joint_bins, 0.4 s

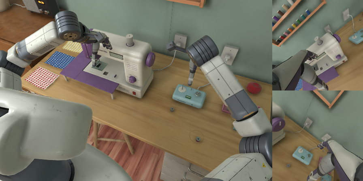R joints 76 33 -56 100 -130 96 -128, 616 -140 1042, 0 0 -100, 100 0 0, 96, tips 15 -12 123, 24 105 124, 6 106 125, -10 39 71, -22 39 63. L joints 80 56 -53 120 66 -98 54, 519 235 1084, 0 0 -100, -100 0 0, 96, tips 15 12 123, 21 -106 124, 4 -106 125, -13 -107 122, -28 -104 102. Torso joints 652. Camera 43 -195 1604, 54 32 -78, 45 -89 -5

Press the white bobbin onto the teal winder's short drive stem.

120 130 124 132 126 117 124 203 128 139 129 128 115 129 128 117 128 128 129 125 128 128 127 128 128 128 128 128 128 128 255 128 128 128 128 128 128 128 128 128 128 128 128 128 128 128 128
